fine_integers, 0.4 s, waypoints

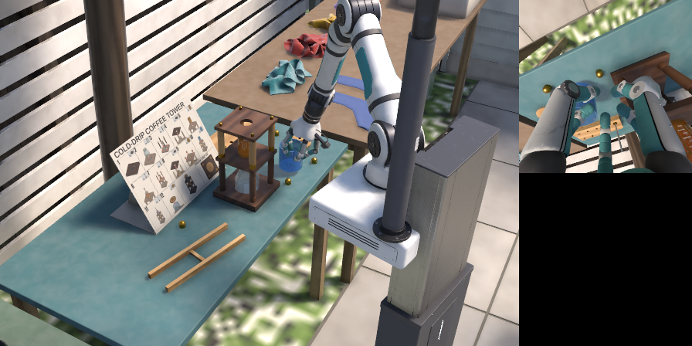R 541 -219 147, 28 11 -95, 86 41 30, 38, tips 0 -27 147, 26 -8 146, 16 22 147, -16 21 147, -26 -8 147. Base. Camera -607 1284 1438, 53 -61 -59, -75 -66 0
54067,-21863,14729,15781,24830,3665,3786,0,-2703,14660,2577,-835,14644,1605,2194,14668,-1593,2127,14653,-2562,-823,14652,0,0,0

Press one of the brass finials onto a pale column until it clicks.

56626,-22004,6929,15877,24620,3755,3776,0,-2732,14654,2606,-842,14656,1591,2134,14668,-1617,2147,14665,-2591,-833,14664,-4,-1,1
